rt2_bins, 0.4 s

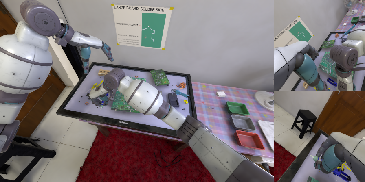R 600 226 722, -1 1 -100, 10 100 1, 14, tips 23 39 153, 29 73 154, 6 73 154. L 673 190 981, 1 -1 -100, -70 72 -1, 119, tips 22 14 152, 30 -130 154, 6 -130 154. Base. Head 0 52. Camera 229 0 1323, 62 0 -78, 0 -100 0

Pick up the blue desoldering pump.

0 127 126 129 130 136 117 255 128 130 128 128 127 128 128 127 128 128 128 128 128 128 128 7 128 124 129 128 132 129 128 132 128 128 128 128 128 128
